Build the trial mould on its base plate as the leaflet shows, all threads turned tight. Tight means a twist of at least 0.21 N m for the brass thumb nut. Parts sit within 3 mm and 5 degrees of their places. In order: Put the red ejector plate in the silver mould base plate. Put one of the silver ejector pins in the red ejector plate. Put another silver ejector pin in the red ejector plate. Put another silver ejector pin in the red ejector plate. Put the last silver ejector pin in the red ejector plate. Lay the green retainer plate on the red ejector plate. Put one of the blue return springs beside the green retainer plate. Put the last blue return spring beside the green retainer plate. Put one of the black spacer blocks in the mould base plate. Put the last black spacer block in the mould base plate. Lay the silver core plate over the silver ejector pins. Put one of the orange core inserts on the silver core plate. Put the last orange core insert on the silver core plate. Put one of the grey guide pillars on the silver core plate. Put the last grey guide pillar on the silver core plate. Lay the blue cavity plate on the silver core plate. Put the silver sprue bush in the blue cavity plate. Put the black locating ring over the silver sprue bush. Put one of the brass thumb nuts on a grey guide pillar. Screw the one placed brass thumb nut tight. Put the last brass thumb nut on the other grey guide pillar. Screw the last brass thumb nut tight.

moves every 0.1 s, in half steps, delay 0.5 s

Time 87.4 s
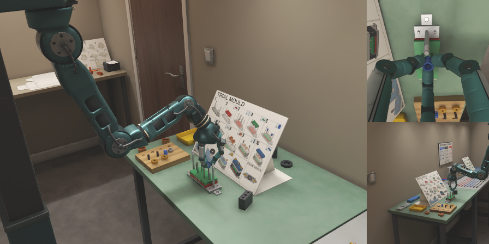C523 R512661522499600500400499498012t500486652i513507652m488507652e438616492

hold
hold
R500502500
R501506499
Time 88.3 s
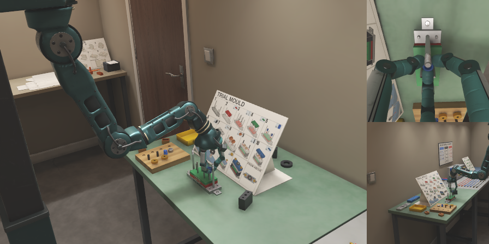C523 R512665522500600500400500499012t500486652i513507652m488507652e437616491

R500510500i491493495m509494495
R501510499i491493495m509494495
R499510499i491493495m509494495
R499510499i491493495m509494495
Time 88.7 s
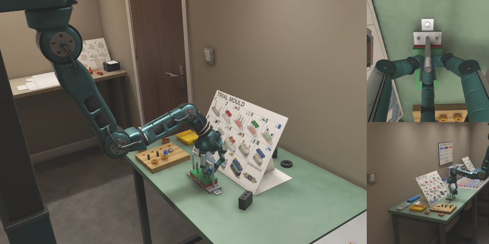C523 R512667522500600500400500499012t500486652i513507652m488507652e437617491

R499510499i491493495m509494495
R501510499i491493495m509494495
R501510499i491493495m509494495
R499510499i491493495m509494495
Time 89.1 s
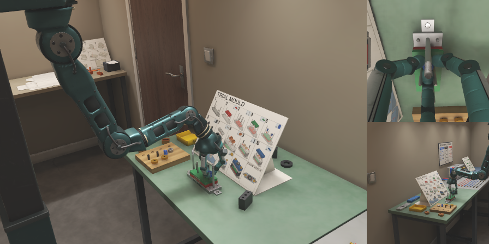C523 R512669522500600500400500499012t500486652i513507652m487507652e437617491

R499506499i491493495m509494495
Ri491493495m509494495
Ri491493495m509494495
Ri491493495m509494495
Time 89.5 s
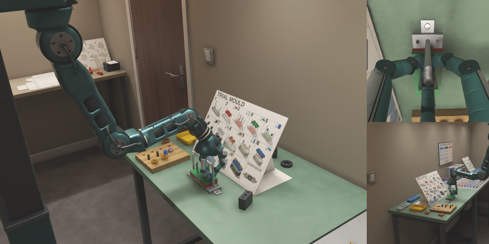C523 R512671522500600500400500499012t500486652i513507652m487507652e437617491

Rt500507496i492494495m508494495
Rt500503498i496497498m504497498
Rt500499500i501500500m499500500
hold
Rt500499500i502501500m499501500
Rt500498500i502501500m498501500
hold
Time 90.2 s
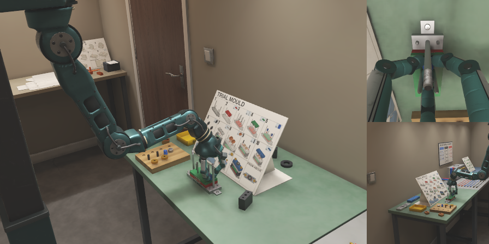C523 R512672522500600500400500499012t500486652i513507652m487507652e437617491

hold
hold
R500488500
R500468500
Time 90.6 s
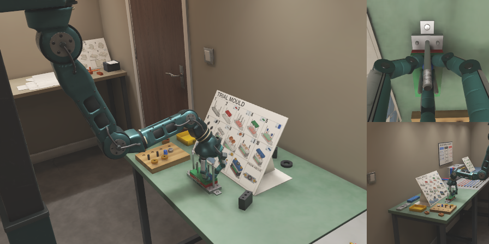C523 R512672522500600500400500499016t500484652i514508652m485508652e437617491

R500444500
R501422501
R500414503
R497416505t500499500
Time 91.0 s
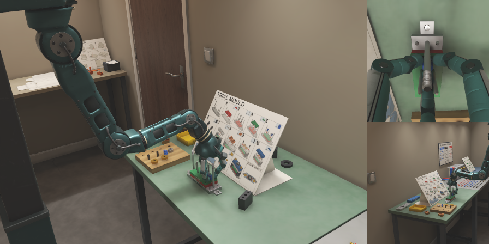C523 R512671522500600500400500499019t500483652i515509652m484509652e437617491

R488432516
R477452531499502501500t500498500i501501500m499501500
R462478550499504501500t500496500i504502500m496502500
R448500568500506500500
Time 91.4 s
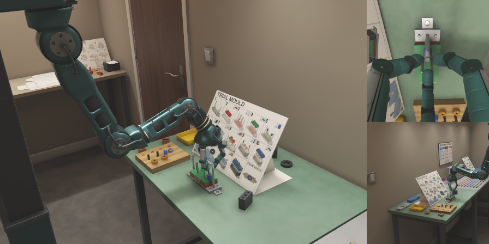C523 R512656522500600500400500499019t500483652i515509652m484509652e438616492

R440516577500506500500
R436522581500506500500
R434524583500506500500
R436524584500506500500
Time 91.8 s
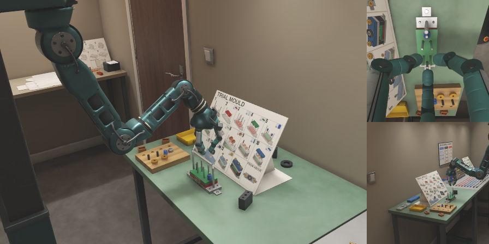C523 R507645529500600500400500500022t500481652i517510652m483510652e440615496

R436524584501508501500
R436524584501508501500
R436524584500506500500
R436522584500506500500
